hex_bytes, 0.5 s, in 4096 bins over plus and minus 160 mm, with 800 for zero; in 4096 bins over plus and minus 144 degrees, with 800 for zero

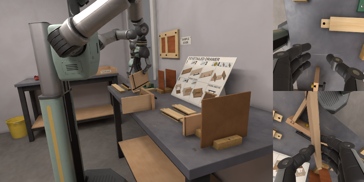R 22 129 1059, -6 99 14, -84 -13 53, 6, tips 0 -16 144, 23 9 146, 0 8 146, -23 8 146. L -26 208 1330, -6 100 -2, 96 7 27, 34, tips 0 27 145, 23 -25 147, 0 -25 147, -23 -25 147. Base. Camera 1141, -2 22 97, 100 7 0

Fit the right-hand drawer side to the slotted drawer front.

5E7C039487AE7E09C4FFF800800800800800800800800800800800800800800800800800800BB8800800800800800800800800800800800800800800800
